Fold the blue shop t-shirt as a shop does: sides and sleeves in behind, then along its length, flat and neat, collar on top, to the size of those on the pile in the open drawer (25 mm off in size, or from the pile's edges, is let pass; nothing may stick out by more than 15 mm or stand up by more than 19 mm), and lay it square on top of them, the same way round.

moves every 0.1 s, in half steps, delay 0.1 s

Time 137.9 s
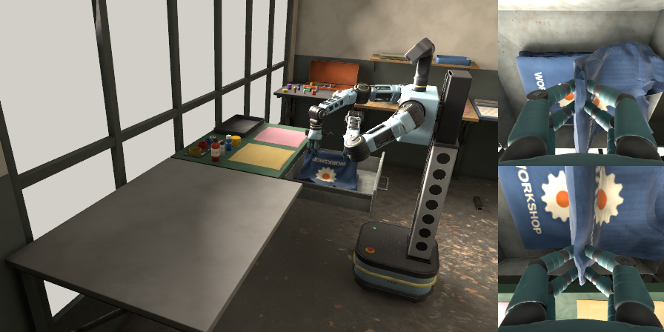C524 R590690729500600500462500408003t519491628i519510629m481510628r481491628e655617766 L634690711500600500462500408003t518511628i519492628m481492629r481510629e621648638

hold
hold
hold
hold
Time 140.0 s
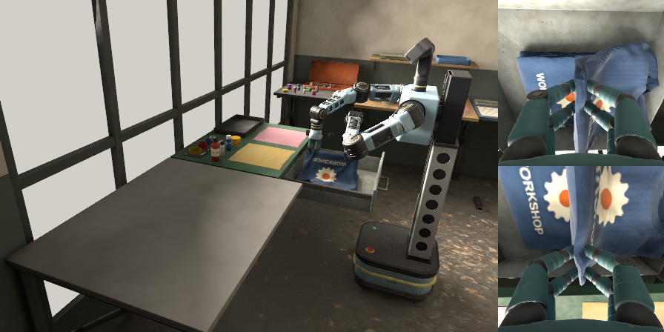C524 R592692732499600497462497407003t519491628i519510629m481510628r481491628e656616772 L635692715499600497462497407003t518511628i519492628m481492629r481510629e619648643

R512512525493500503500 L513512523493500503500i500533475e489490538
R514512526493498503500 L512512525493500503500e489490541
R514514526493498503500 L512514525493498503500e491492542
R513514528493498503500 L511514527493498503500e495496543
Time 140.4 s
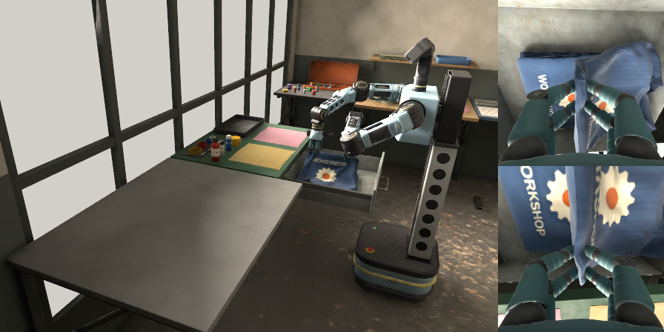C524 R593694736497600493463493408003t519491628i519510629m481510628r481491628e657616779 L637694718497600493462493408003t518511628i519492628m481492628r481510629e618646649

R514514529493500503500 L513516528493500503500e499500545
R513516531492500502500 L514516529493500503500e501500549
R516516530491500503500 L516518530492500504500e498496549
R515518532491500503500 L516518530492500504500e500492550
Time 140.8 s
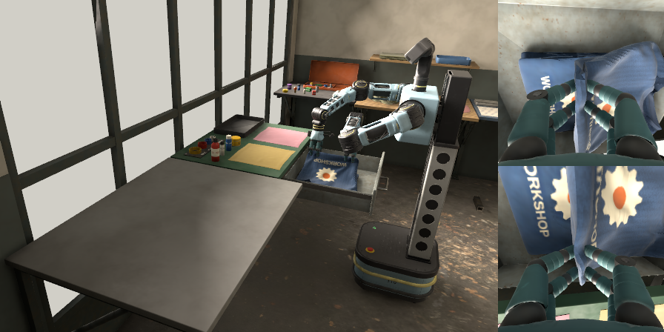C524 R595697740496599489463489408003t519491628i519510629m481510628r481491628e659617785 L639697723496599489462488408003t518511628i519492628m481492628r481510629e617646656

R515518532492500504500 L515518532492498504500e500490553
R515520532492498504500 L513518531492498504500
R515520532491498503500 L515520532492500504500r500464474
R515520532491498503500 L515520532492500504500
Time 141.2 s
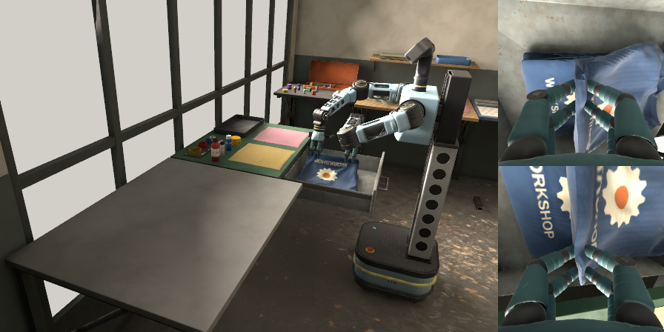C524 R597700745494599485463483409003t519491628i519510629m481510628r481492628e661618791 L641700728494599485463483409003t518511628i519492628m481492628r481511629e618645665

R516520533491500503500 L515520532492500504500
R516520533492500504500 L515522532491500503500
R516522533493500503500 L515522532
R515522532493500503500 L515522532493500503500
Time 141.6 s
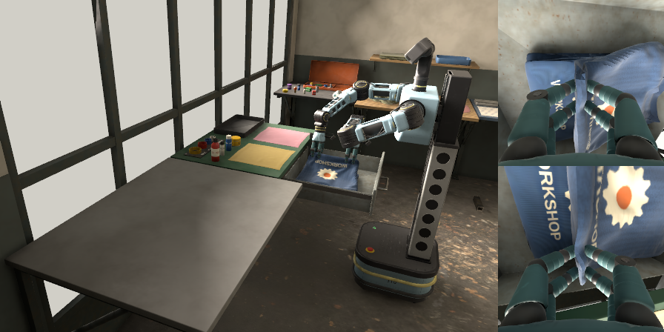C524 R599704750492598480463478410003t519491628i519510629m481511628r481492628e664619797 L643704733492598480463478410003t518511628i519492628m481492628r481511629e620647672

R515522532492500502500 L515522532492500504500
R513520531491500503500 L515520532492500504500
R513520531492498504500 L515520532492498504500
R514520529492498504500 L514520529493498503500
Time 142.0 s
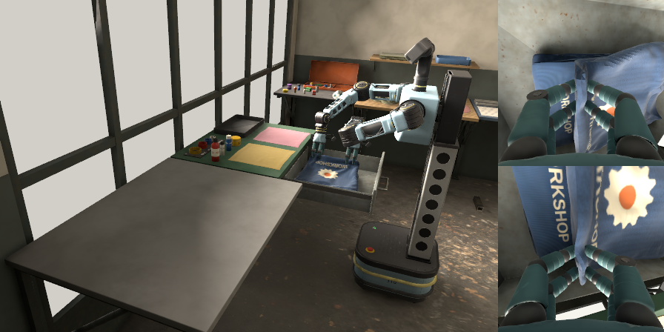C524 R601707755490597476463474411003t519491628i519510629m481511629r481492628e667622802 L645707738490596475464473411003t518511629i519492628m481492628r481511629e624648680

R514520529493498503500 L513520528493500503500
R514520529493500503500 L513520528495500504500
R513520528493500503500m500465475 L511520527495500504500
R514520526493500503500 L512518525495500504500
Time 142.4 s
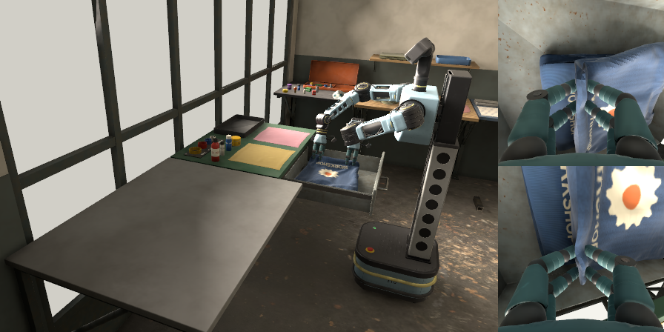C524 R603711760489595472464470412003t519491628i519510629m481511629r481492628e671624806 L646711742489595472464470412003t518511629i519492628m481492628r481511629e628649686

R512518525493500503500 L512518525495500504500t501476486
R510516524 L512516522495500504500
R510516521496500502500i500464473 L512516522
R510514521496500502500 L510516521496498502500i500533476
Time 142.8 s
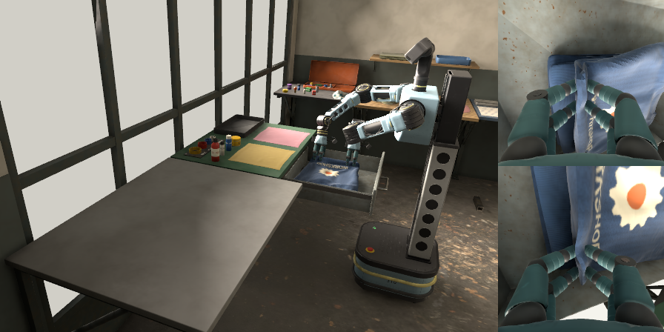C524 R605714764488594469464467413003t519491628i519510629m481511629r481492628e673626809 L648714746487594469464466413003t518511629i519492628m481492628r481511629e632649691

R509514518496500502500 L508514520496498502500
R509514518496498502500 L509514518496500502500
R509512518496500502500 L509512516496500502500
R509510516496498502500 L507512514
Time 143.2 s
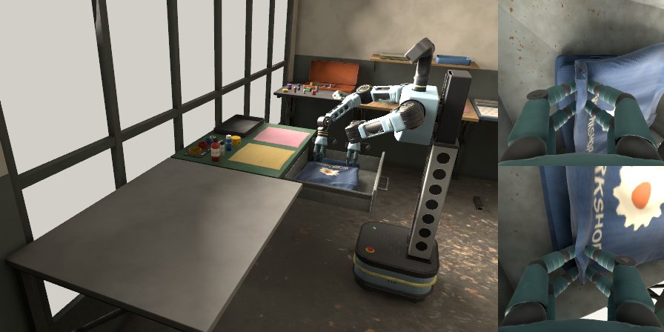C524 R606716767487593467465464414003t519491627i519510629m481511629r481492628e676628811 L649716749486593466465464414003t518511629i519492628m481492628r481511629e636650696

R508510513 L507510512
L504506508499500502500
R502504504499500502500
hold
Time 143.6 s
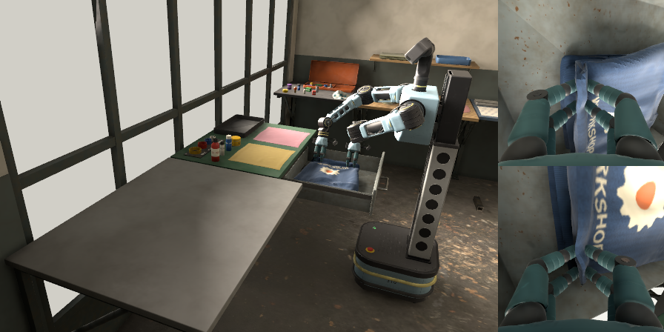C524 R607717769486593465465463414003t519491627i519511629m481511629r481492628e677629812 L650717751486593465465463414003t518511629i519492628m481492628r481511629e638650698

hold
R501498498
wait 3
L499500497
hold
hold
L499500497
hold
Rt500520489i500465475m500467477r500531478 Lt501477487i500531477m500531477r500465475
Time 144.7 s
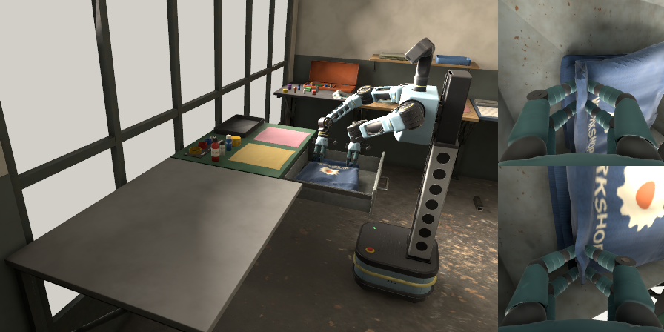C524 R607717769486593465465462414003t519491627i519511630m481511629r481492628e677629812 L650717751486593465465463414003t518511629i519492628m481492628r481511629e638650698

Rt500511495i500477487m500478488r500519489 Lt501487494i500519489m500519489r500477487
R501500498501500498500t500495502i500500499m500500499r500498500 L502500497t500503501i500497501m500497500r500499499
Rt499487503i500511501m500511502r500487502 Lt500510502i500486503m500486502r500511501
Rt499486503i500513501m500512502r500485503 L501500498t500511502i500485503m500485503r500512502
Rt499488502i500512501m500512502r500486502 Lt500509502i500486503m500486503r500512502
Rt500496501i500505501m500505501r500494501 Lt500503501i500495501m500494501r500505501
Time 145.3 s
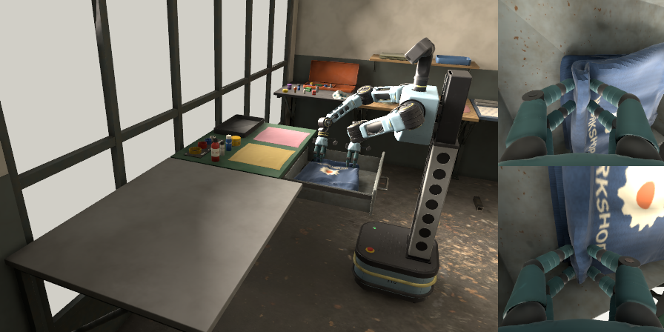C524 R606718769486593465465463414026t518479631i519520630m481520630r481480631e677629812 L650718751486593465465463414025t518521631i519480631m481480631r481520631e638650698

Rt500501500i500500501m500501500r500499500 Lm500499500r500501500
Rt500499500i500502500m500502500r500499500 Lt500502500i500499500m500499500r500502500
R501498498503500499500 L501498498501500498500m500499500
R501496498506500499500t500495500i500505500m500505500r500496500 L501498498504500498500t500505500i500495500m500496500r500505500
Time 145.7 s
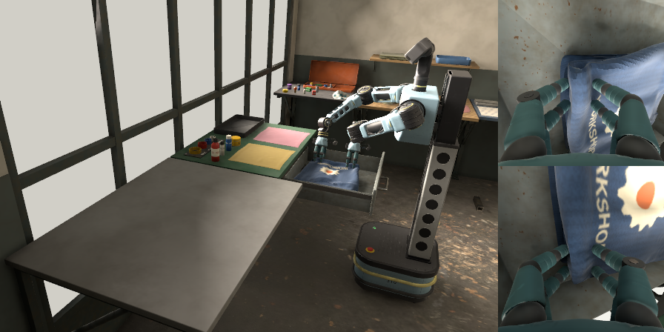C524 R607718769486593466465463414033t518475631i519524631m481524631r481476631e677629812 L650718751486593465465463414033t518525631i519476632m481476631r481524631e638650698

L501498498505500496500
R503496499506500499500t500495500i500506500m500506500r500494500 L501496498507500497500t500505500i500494500m500494500r500506500
R502496501507500497500m500504500 L503496499507500497500
R503496502507500497500t500495500i500506500m500506500r500494500 L502496501507500497500t500505500i500494500m500494500r500506500
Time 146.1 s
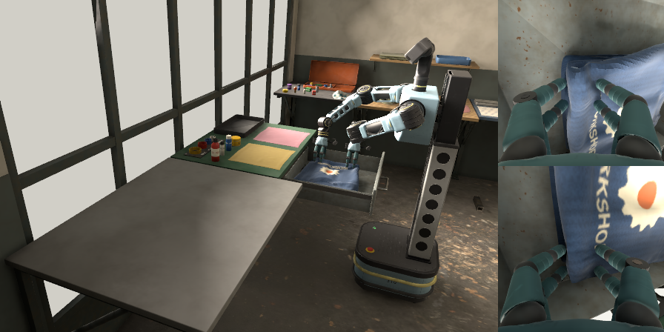C524 R607717769487594468465466413044t518470631i519530631m481530631r481470631e676628811 L650717751487594468465466413044t518530631i519470632m481471631r481530631e637650696

R502494501509500497500m500504500 L502494501509500497500
R502492501511500495500t500495500i500505500m500505500r500495500 L500492500511500495500t500505500i500495500m500495500r500505500
R501490498513500495500 L501490498513500495500
R501486498516500494500 L501488498516500494500
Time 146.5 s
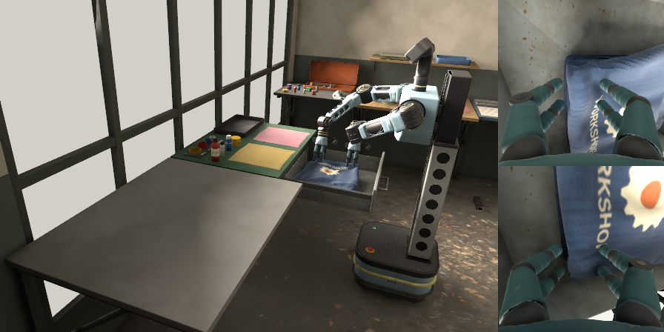C524 R607716770489596473464471411054t518465631i519535631m481535631r481465631e674626810 L650716751490596473464471411054t518535631i519465632m481465631r481535631e635650694

R501482498517500492500 L503482499516500494500
R501474498519500493500 L501476498517500492500
R501468498519500493500 L501468498517500492500
R501462496519500493500 L498462496519500493500e469490467
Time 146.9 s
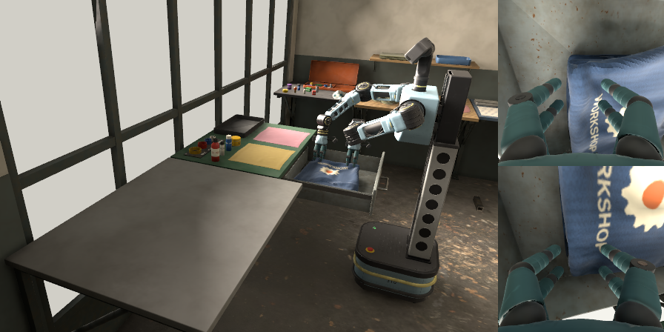C524 R607713770493598483463481409055t518464631i519536631m481536631r481464631e672622808 L650713752493598482463481409055t518536631i519464632m481465631r481535631e631650689

R498456492520500492500 L497458491520500492500e466488460
R496454485521500490500 L496456485523498491500
R493458478524500490500 L494458477523500491500
R492466476523500491500 L494466474520500492500
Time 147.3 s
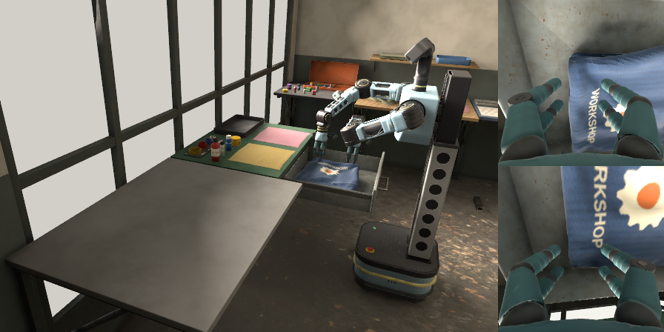C524 R606707769497600494462493408055t518464631i519536631m481536631r481464631e668617804 L650707750497600494463494408055t518536631i519464632m481465631r481535631e625649682

R496478481 L493478481513500495500
R498488489
L501496496
hold
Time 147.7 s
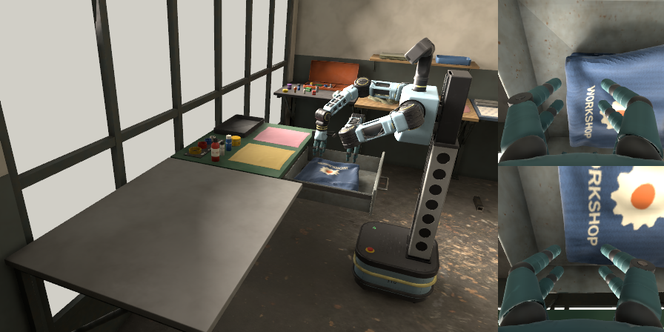C524 R606704766500600500462500407055t518464631i519536631m481536631r481464631e666615800 L649704748500600500462500407055t518536631i519464632m481465631r481535631e623649677

hold
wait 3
R499500497
R499500494
hold
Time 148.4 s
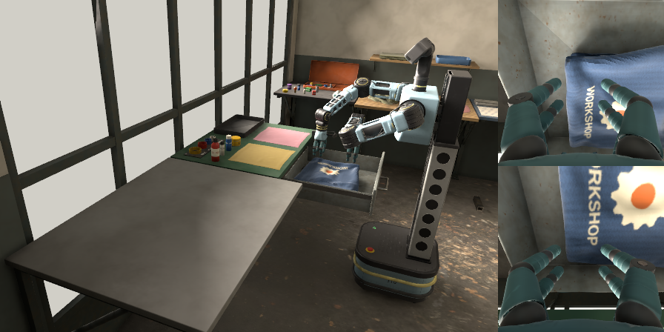C524 R605704766500600500462500407055t518464631i519536631m481536631r481464631e666616800 L649704748500600500462500407055t518536631i519464632m481465631r481535631e623649677

hold
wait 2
R499506497 L501506496
R497512493 L501514491
R494520491 L501522488
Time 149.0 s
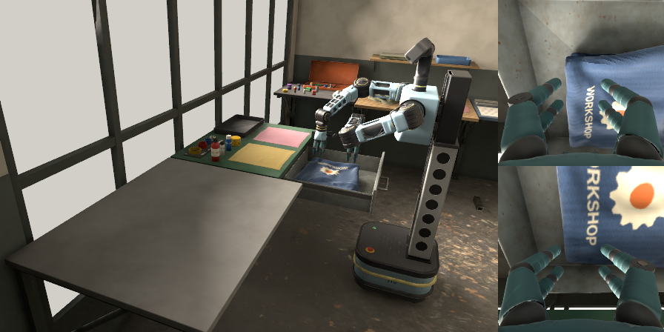C524 R605705766500600500462500407055t518464631i519536631m481536631r481464631e665616799 L649704748500600500462500407055t518536631i519464632m481465631r481535631e623649676

R492524490 L502526487
R492530490 L501530484
R493534488 L501534484
R494534491 L500536486
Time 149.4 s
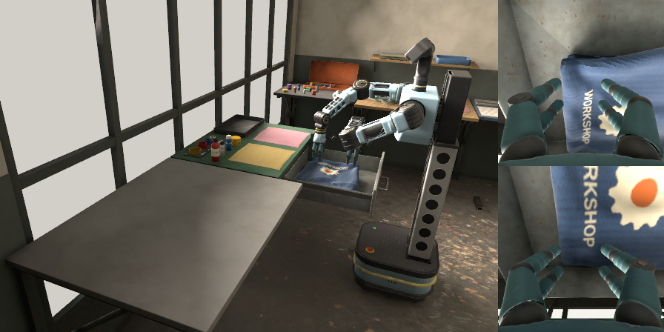C524 R604709764500600500463500407055t518464631i519536631m481536631r481464631e664620796 L649709746500600500462500407055t518536631i519464632m481465631r481535631e623651674

R496534492 L501536488
R496532492 L501534491
R497532493 L502532494
R499528497 L503528495
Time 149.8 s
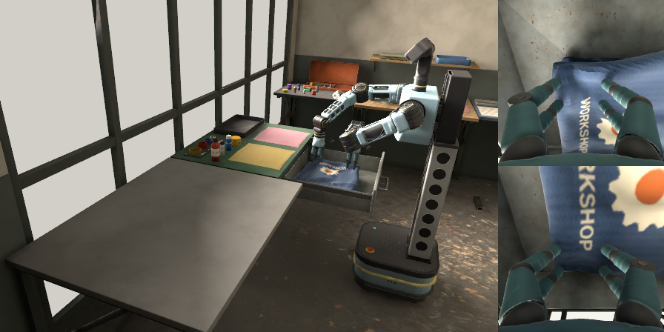C524 R603714763500600500462500407056t518464631i519536631m481536631r481464631e663623794 L649715744500600500462500407055t518536631i519464632m481465631r481535631e624653673

R501522498 L502522497
R501514498
L501508498
hold
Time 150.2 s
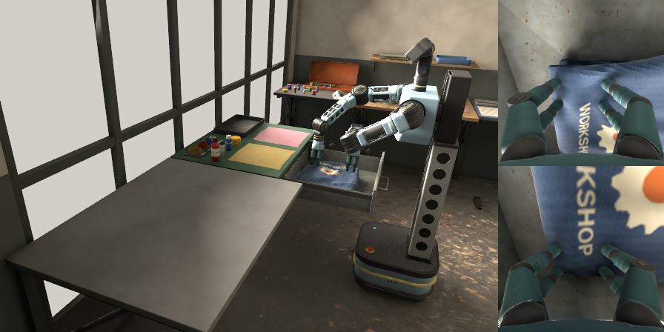C524 R602718763500600500463500407056t518464631i519536631m481536631r481464631e662625793 L649718744500600500462500407056t518536631i519464632m481464631r481535631e625654672

Li500500499
Lt501500499m500499499
Rr500499500 Lr500501500
hold
R502500501t501500500 Lm500499500
R502502501 L501502498
Ri500501500 Lm500499501r500501500
L501504498t500500501
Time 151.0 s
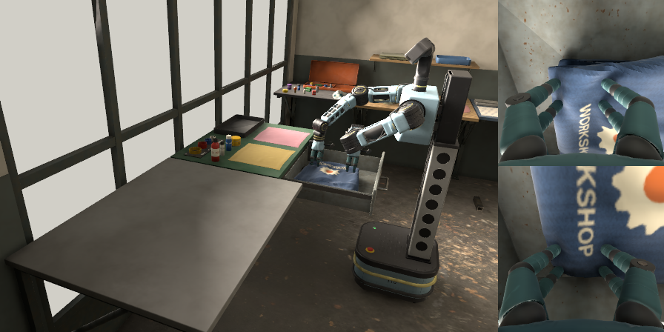C524 R602718763500600500462500407056t519464631i519536631m481536631r481464631e662626793 L649718744500600500462500407056t519536631i519464631m481464631r481536631e625654672

R501502498
Li500500501
R501504498t499500499
L500502500t499501500
L500504500r500502500
Lm500501500
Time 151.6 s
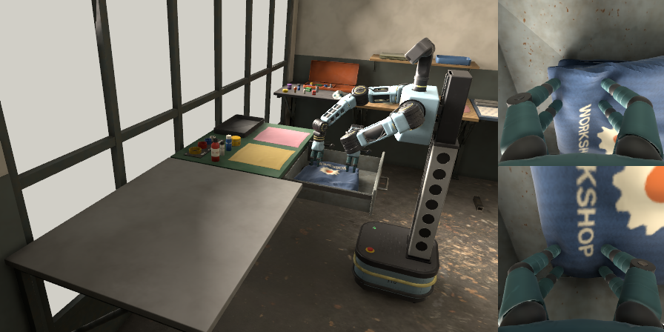C524 R602719763500600500462500407056t518464630i519536631m481536631r481464631e662626792 L649718744500600500462500407056t518536631i519464631m481463631r481536631e625654672

hold
Rt500500501m500500501
hold
hold
R500504500
Lr500501500
L501504498t501500500
hold
R503502499m500501499
R503502499500500500500t501500500r500499501
Ri500502501 Li500500499
Lm500501500
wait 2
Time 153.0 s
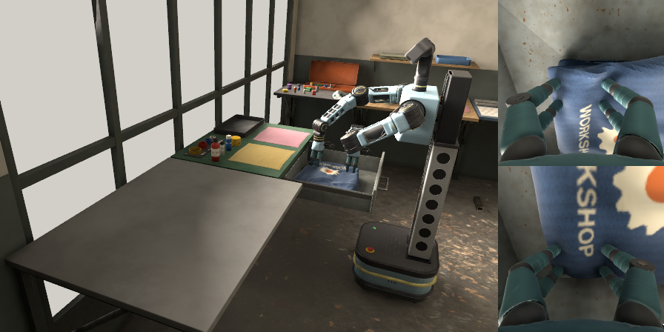C524 R602719763500600500462500407056t518464631i519536631m481536631r481464631e662626792 L649719744500600500462500407056t519536631i519464631m481464631r481536631e625654672

Rt499500500
Rr500500499 Li500500501
Rm500500501 Lt500499500
Ri500501500
Rm500499501
hold
Rm500499500 L501502498m500501500r500501500
R501492498 L501492498
R501478498i500501500r500501500 L499478497r500499500
R501464498i500500499 L499464497
R501454498t500501500i500499500 L499454494t500499500i500501500
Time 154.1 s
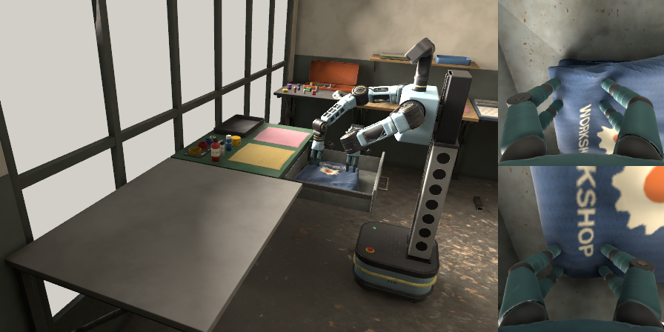C524 R602717763500600500462500407056t518464631i519536631m481536631r481464631e663625793 L649717744500600500462500407056t519536631i519464631m481464631r481536631e624653672

R501446498500492500500t500504500i500494500m500494499r500505500 L498448492500492500500
R504444498500482500500t500502500i500498500m500499500r500501500 L496444488500482500500t500499500i500502500m500501500r500499500
R504440498500474500500 L494442484500474500500t500497500i500505500m500505500r500495500
R505440496500468500500m500501500r500500501 L493440481500468500500t500499500i500502500m500502500r500498500
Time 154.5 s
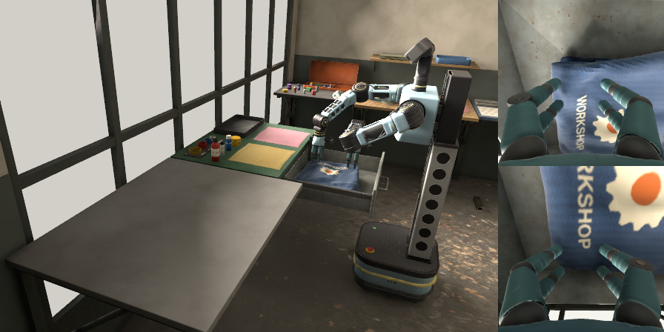C524 R602709763500600500467500406050t518467631i519533631m481533631r481466631e663619796 L648709743500600500467500406054t519535631i519465631m481465631r481535631e622651670

R506440494500466500500r500500501 L490442476500466500500
R504440493500466500500t500501500i500499500m500499500r500501500 L489442471500466500500t500499500
R507444493501466498500 L485444466500466500500
R509444490501466498500r500502500 L484446460498466499500i500501500m500501500r500499500
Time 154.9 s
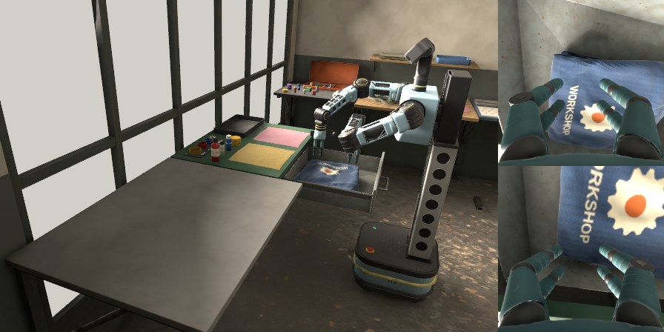C524 R603700762499600500485500401051t518467631i519533631m481534631r481466631e664614798 L646700739500600501485501401050t519533631i519467631m481467631r481533631e620650666

R512446489501466498500m500499500r500501500 L481448453498464499500
R515450486498464499500t500501500i500499500m500498500r500501500 L479450449498464499500t500499500
R518454483498464499500t500503499i500495499m500495499r500505499 L475454444500464500500i500501500m500501500r500499500e481470446
R522456481500464500500t500501500i500499500m500499500r500501500 L473458440499466502500t500499500i500502500m500502500r500498500e477458441
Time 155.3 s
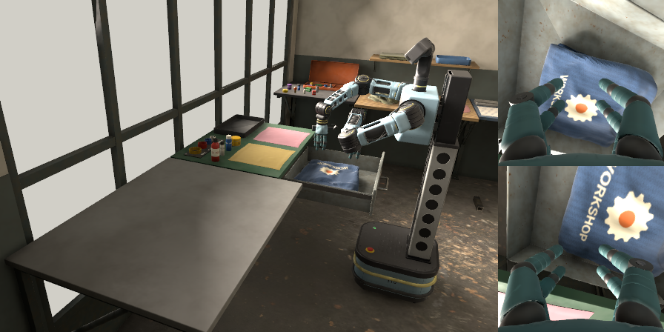C524 R605691760500600500504500400049t518468631i519533631m481532631r481468631e666610799 L643691732501600500504500400049t519532631i519467631m481468631r481533631e618647659

R527460477500466500500t500501500i500499500r500501500 L472462435499466502500t500497499i500505499m500505499r500495499e480458436
R530464477500466500500t500501500m500500501 L471466432498466499500t500499500i500502500m500501500r500499500
R533470472500466500500t500503499i500495499m500495499r500505499 L470470429498466499500t500499500m500501500r500499500
R537472470500466500500t500501500i500499500m500498500r500501500 L469472428498466499500t500499500
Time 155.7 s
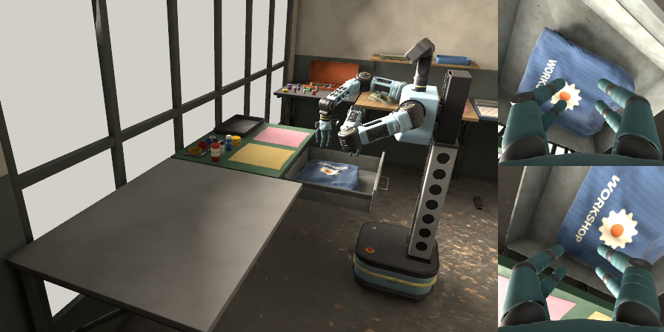C524 R609685757500600500523500403045t518469631i519531631m481531631r481470631e667607801 L639685722500600501523501403044t519530631i519470631m481470631r481530631e616642648

R542476466500466500500 L469476428497464501500t500499500
R547480462500466500500t500501500i500500501r500499500 L468480430497464501500t500499500i500501500m500501500r500499500
R553482461501466498500t500501500 L469484431497466501500t500497499i500505499m500505499r500495499
R557486459499466497500i500499500m500499500r500501500 L470488434500466500500t500499500i500501500m500501500r500499500
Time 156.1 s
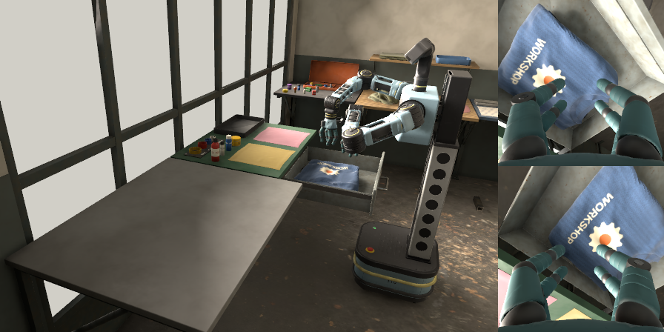C524 R615682751499600500541500409042t518471631i519529631m481529631r481471631e668604802 L633682711500600500541500409043t519529631i519470631m481471631r481529631e617639635

R559488455499464497500t500502500i500496499m500495499r500505499 L472490435500466500500t500498500i500504500m500504500r500497500
R563490453498464499500t500500501i500499500m500499500r500501500 L472492438500464500500t500500501i500499501m500499501r500501501
R564492452500464500500 L474492442497464501500i500499500
R567494451500466500500e497488491 L475494444497466501500r500501500
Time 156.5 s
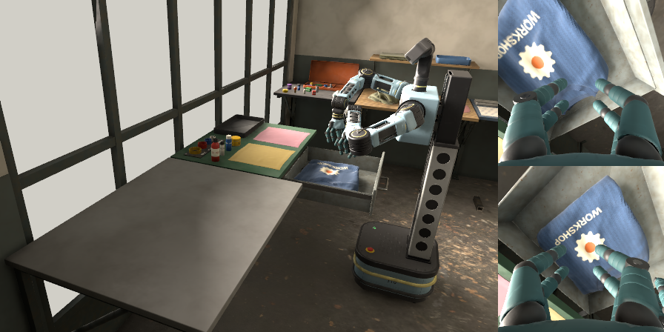C524 R624680744500600500557500418040t518472631i519527631m481527631r481473630e669602802 L628680700500600501558500418039t519528631i519473631m481473631r481528631e621636624

R569496452500466500500e497486491 L478496451497466501500m500499500
R567496454498466499500m500501500e497488491 L478498454500466500500
R566498455498466499500 L481498460500466500500
R564498456498466499500 L483498464500466500500
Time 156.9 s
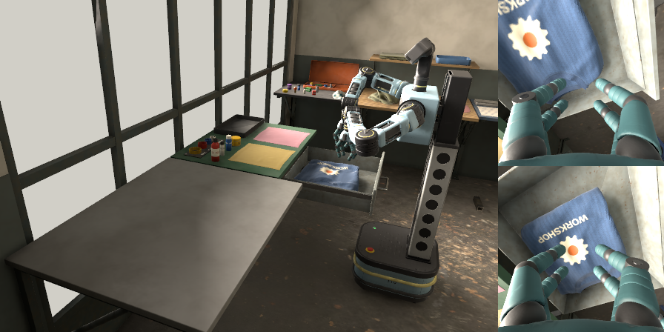C524 R634679737500600500572500430041t518471632i519528631m481528631r481472631e668600801 L624680692501600500572500431040t519528631i519472631m481472631r481528631e625633616

R562498458498466499500 L485498468500464500500
R558498460500466500500 L487498472499466502500
R545498470500472500500 L492498480499472502500
hold
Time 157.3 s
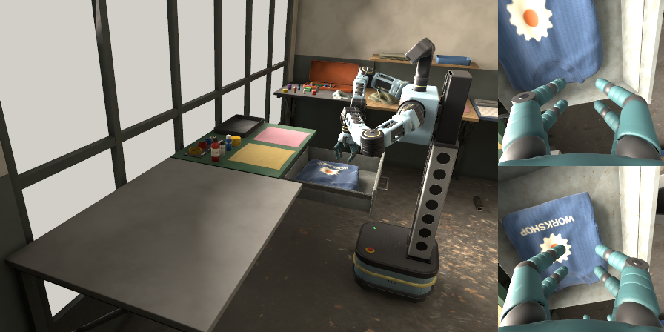C524 R643679730500600500583500445041t518471632i519528631m481528631r481472631e667599798 L622680687500600501584500445041t519528631i519472631m481472631r481528631e628631611

hold
R506500499
hold
hold
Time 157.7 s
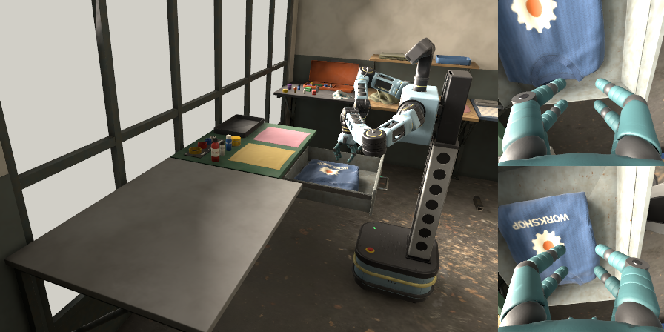C524 R646679728500600500586500449041t518471632i519528631m481528631r481472631e667599797 L621680686500600500586500450041t519528631i519472631m481472631r481528631e629631611

hold
hold
R503500502
L503498502
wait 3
B500501499
B498506494
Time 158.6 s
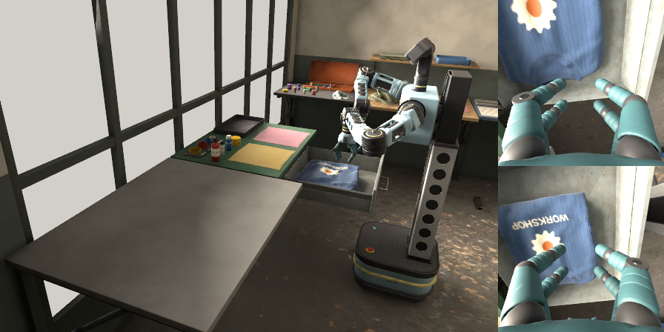C524 R646679728500600500586500449041t518471632i519528631m481528631r481472631e667599798 L621679686500600500586500450041t519528631i519472631m481472631r481528631e628631611

L502500501 B495515487
B492525478
B490534470
B488541463
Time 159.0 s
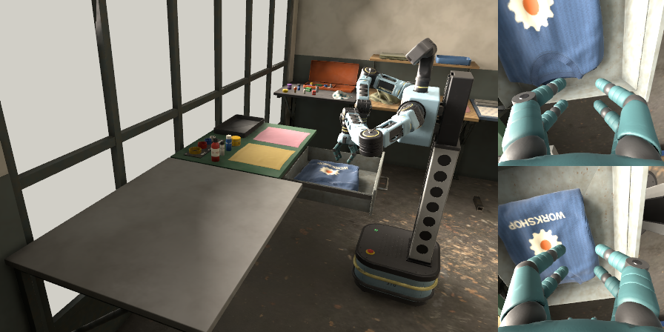C524 R647679723500600500583500444041t518471632i519528631m481528631r481472631e672599791 L620679683500600500583500444041t519528631i519472631m481472631r481528631e622631606

B486548457
R500500500 B484555452
B483560447
B482564443
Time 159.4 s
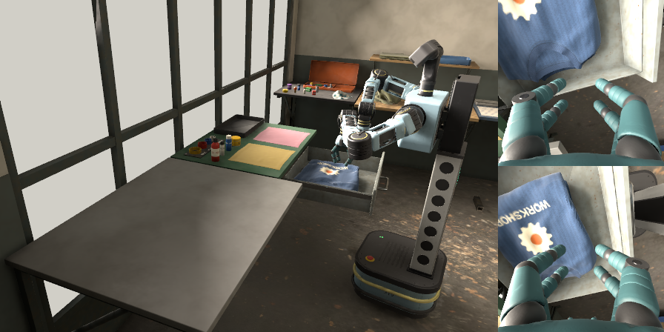C524 R647679709500600500574500433041t518471632i519528631m481528631r481472631e681599773 L615679673500600500575500433041t519528631i519472631m481472631r481528631e606631597

B482566441
B482567441
B482566441
B482564443
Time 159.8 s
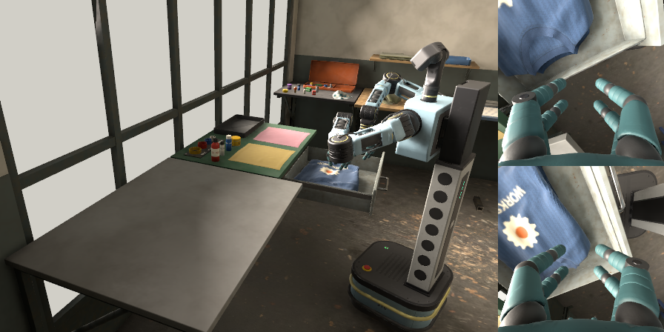C524 R644679692500600500561500421041t518471632i519528631m481528631r481472631e690599749 L606680662500600500562500421041t519528631i519472631m481472631r481528631e585631589

B483561446
B485557450
B486551455
B487543461
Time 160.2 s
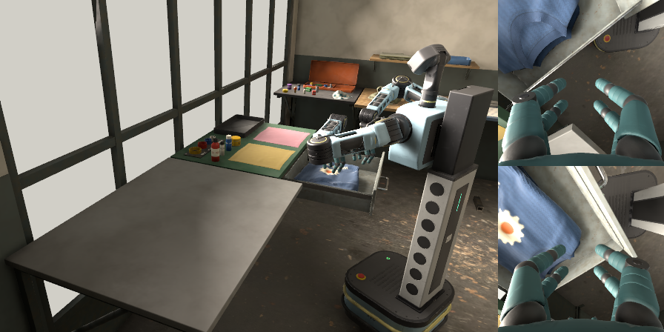C524 R640679678500600500548500412041t518471632i519528631m481528631r481472631e693599727 L598680654500600500549500413041t519528631i519472631m481472631r481528631e565632586

B489535468
B492527475
B494519483
B497509492
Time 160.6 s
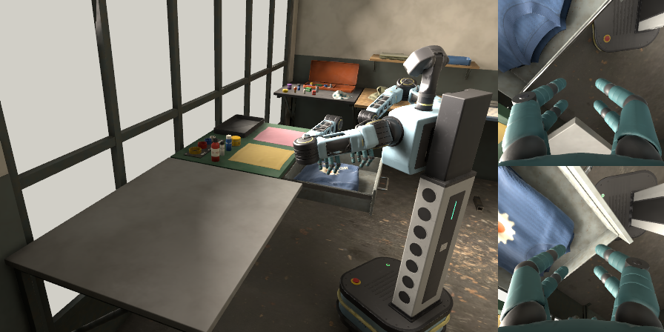C524 R637679671500600500541500409041t518471632i519528631m481528631r481472631e694599716 L593680651500600500542500409041t519528631i519472631m481472631r481528631e555632586

B500504495
B501507489
B502514477
B504521465
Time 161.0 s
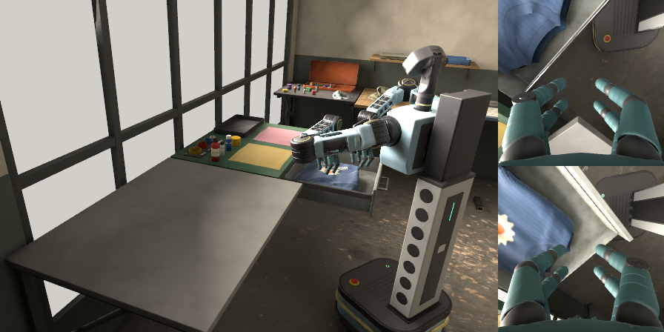C524 R637679672500600500538500407041t518471632i519528631m481528631r481472631e695599714 L592679653500600500539500408041t519528631i519472631m481472631r481528631e552631588

B505528455
B506534447
B507538439
B509542432
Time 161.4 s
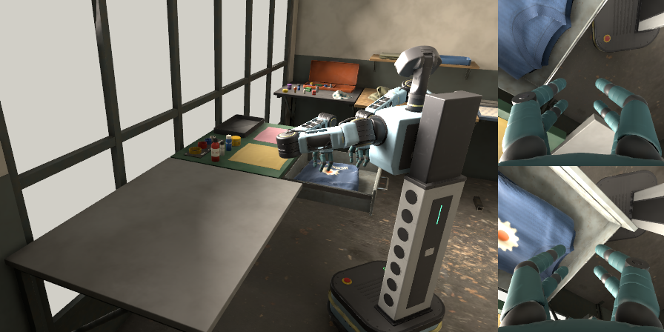C524 R634679673500600500523500403041t518471632i519528631m481528631r481472631e698599706 L587680661500600500524500403041t519528631i519472631m481472631r481528631e537631603

B510545426
B510547423
B511548421
B511549420
